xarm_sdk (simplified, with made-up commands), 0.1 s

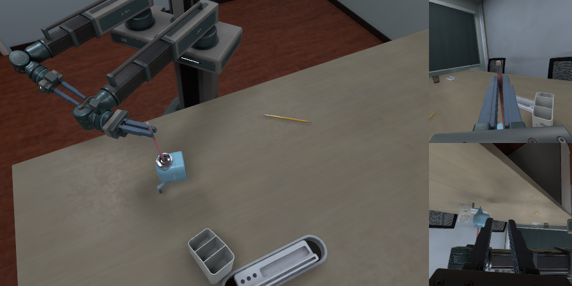R 588 -91 170, -3 88 -48, -100 -3 0, 26. L 693 325 323, -4 99 17, 100 4 0, 7. Camera 1070 695 958, -53 -24 -81, -42 91 0
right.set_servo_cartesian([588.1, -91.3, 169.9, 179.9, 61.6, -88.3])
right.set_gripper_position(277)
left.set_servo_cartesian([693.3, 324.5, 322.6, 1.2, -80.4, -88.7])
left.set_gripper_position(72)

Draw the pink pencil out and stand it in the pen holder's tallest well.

right.set_servo_cartesian([588.1, -91.2, 169.9, 179.9, 61.6, -88.3])
left.set_servo_cartesian([679.5, 311.4, 322.9, 1.2, -80.0, -88.7])
left.set_gripper_position(0)
